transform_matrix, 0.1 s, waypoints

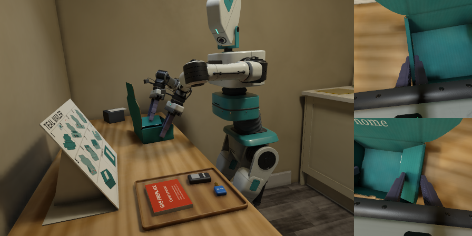R 490 -141 71, 38 24 -89, 19 -97 -18, 42. L 455 72 34, 50 9 -86, 15 -99 -1, 9. Base. Camera 591 1208 393, -18 -95 -24, -98 20 -6
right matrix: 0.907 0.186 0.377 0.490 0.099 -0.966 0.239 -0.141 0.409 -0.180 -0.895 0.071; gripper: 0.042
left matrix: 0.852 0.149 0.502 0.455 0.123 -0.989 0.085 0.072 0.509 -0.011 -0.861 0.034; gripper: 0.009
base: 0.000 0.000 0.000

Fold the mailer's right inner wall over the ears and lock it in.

right matrix: 0.906 0.189 0.379 0.491 0.100 -0.965 0.243 -0.141 0.411 -0.183 -0.893 0.070; gripper: 0.041
left matrix: 0.861 0.130 0.492 0.454 0.114 -0.991 0.063 0.070 0.496 0.002 -0.868 0.031; gripper: 0.000
